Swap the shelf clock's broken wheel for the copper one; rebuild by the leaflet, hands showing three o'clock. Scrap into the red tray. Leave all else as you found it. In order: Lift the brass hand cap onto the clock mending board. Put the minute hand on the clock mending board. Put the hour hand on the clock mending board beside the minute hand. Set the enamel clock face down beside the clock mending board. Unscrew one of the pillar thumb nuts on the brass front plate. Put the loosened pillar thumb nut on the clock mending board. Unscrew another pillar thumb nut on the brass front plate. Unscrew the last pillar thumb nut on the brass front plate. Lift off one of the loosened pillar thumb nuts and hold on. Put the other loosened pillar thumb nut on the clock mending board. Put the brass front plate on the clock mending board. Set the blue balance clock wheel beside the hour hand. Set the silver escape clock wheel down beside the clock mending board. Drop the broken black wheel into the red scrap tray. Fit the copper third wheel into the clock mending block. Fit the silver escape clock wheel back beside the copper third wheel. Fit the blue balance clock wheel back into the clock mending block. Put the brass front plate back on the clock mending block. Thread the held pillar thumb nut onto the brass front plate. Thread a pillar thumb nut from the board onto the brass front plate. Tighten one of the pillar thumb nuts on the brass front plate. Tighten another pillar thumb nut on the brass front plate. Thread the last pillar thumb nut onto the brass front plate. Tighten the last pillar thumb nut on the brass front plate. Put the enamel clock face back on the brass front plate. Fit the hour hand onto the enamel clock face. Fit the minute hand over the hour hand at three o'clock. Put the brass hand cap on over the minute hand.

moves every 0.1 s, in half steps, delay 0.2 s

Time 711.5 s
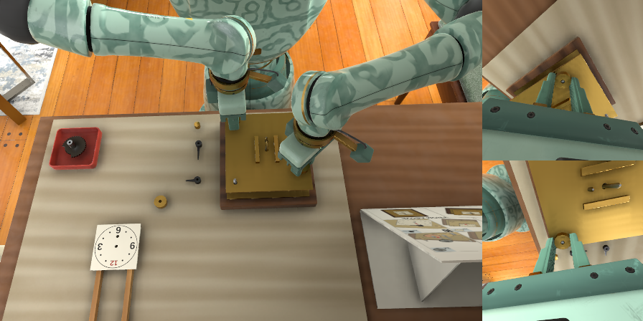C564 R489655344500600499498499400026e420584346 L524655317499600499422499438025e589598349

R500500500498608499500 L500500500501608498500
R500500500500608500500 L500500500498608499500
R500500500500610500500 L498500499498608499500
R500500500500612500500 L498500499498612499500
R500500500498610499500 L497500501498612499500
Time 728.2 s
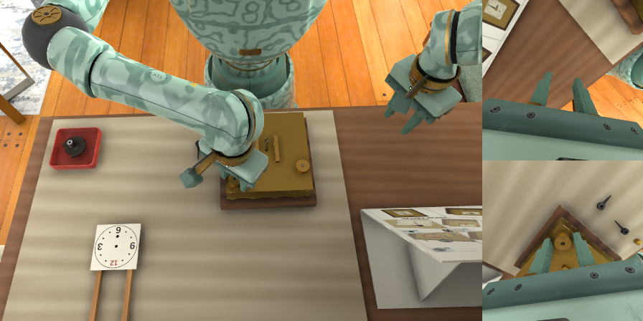C564 R491655309499600499413500550036e427594343 L571647336499600499448500585036e627588384

R502498501500384500500
R499498502500384500500
R499498502500386500500
R499498502502386501500
R500498500502384501500
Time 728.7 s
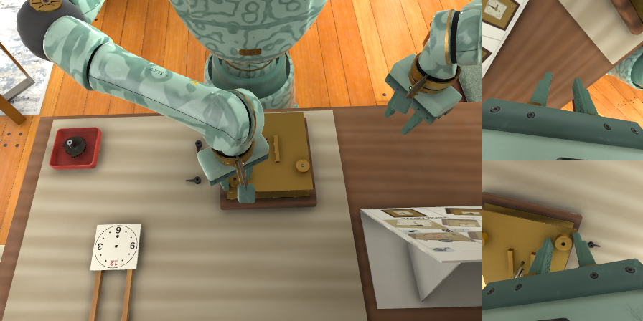C564 R491655309499600499423499436036e428589343 L571647336499600499448500585036e627588384

R500498500501386498500
R499500502501386498500
R499498502502386501500
R500498500500386500500
R500498500500384500500
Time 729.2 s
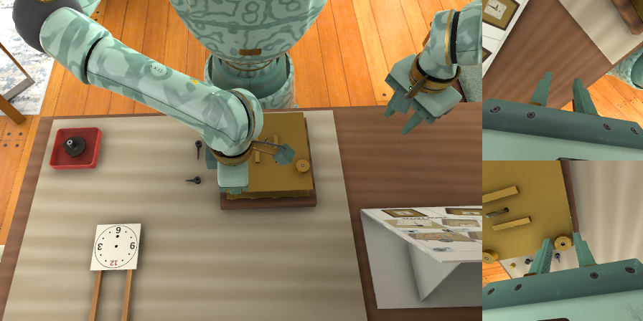C564 R491655309500600499523499403036e429586343 L571647336499600499448500585036e627588384

R499498502502384501500
R499498502502386501500
R499498502500384500500
R502498501500384500500
R502498501502394501500
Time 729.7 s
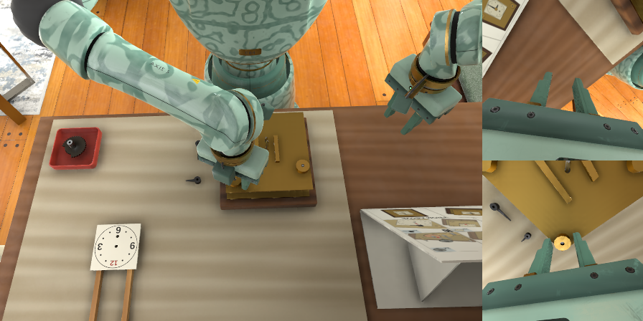C564 R491654309499600499594500467036e430584344 L571647336499600499448500585036e627588384

R499500502502436501500
R499500502500478500500
hold
hold
R500498500500550500464
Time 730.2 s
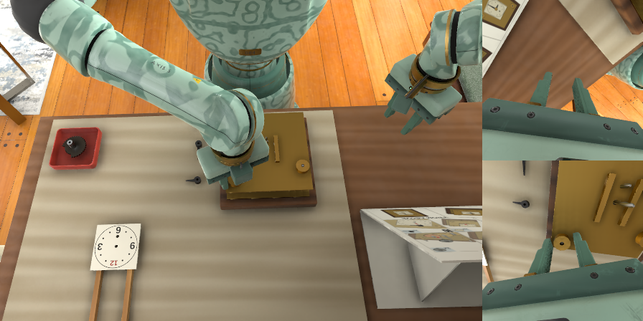C564 R491654309499600499592501540036e430583344 L571647336499600499448500585036e627588384

R500498500498600499500
R501498503498616499500
R501498503500614500500
R501498503500616500500
R501498503498616499500e494514498
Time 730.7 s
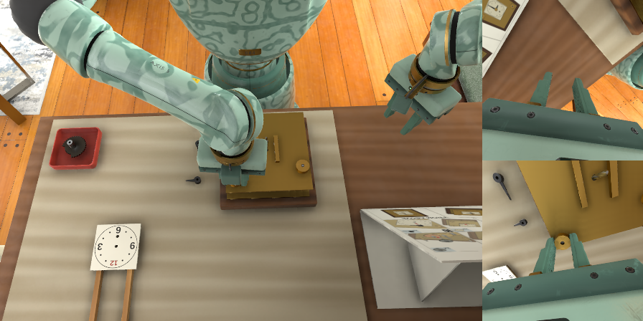C564 R491654309499600499596500470025e430584344 L571647336499600499448500585036e627588384

R501498503498616499500
R501498503498616499500
R501498503498616499500
R502498501498616499500
R502498501498614499500
